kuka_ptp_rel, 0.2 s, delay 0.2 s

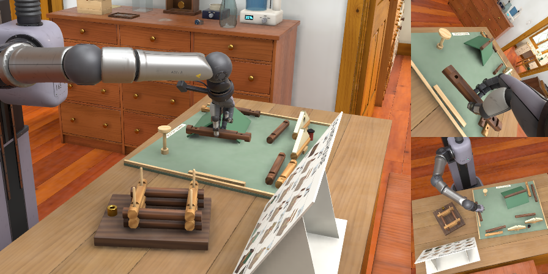R joints 103 32 71 67 -51 -66 -56, 576 -75 143, -2 -13 -99, 14 98 -13, 16, tips 13 24 104, 20 53 105, 5 53 105, -8 34 49. Torso joints 733. Base. Camera 745 -1316 643, -15 91 -38, 99 17 2

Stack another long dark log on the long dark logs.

PTP_REL {A1 1.24, A2 7.93, A3 -0.62, A4 3.42, A5 0.41, A6 -4.20, A7 -7.08}
GRIP(0.8)
SET_ring({ring_x 0.0, ring_y 1.0, ring_z -1.2})
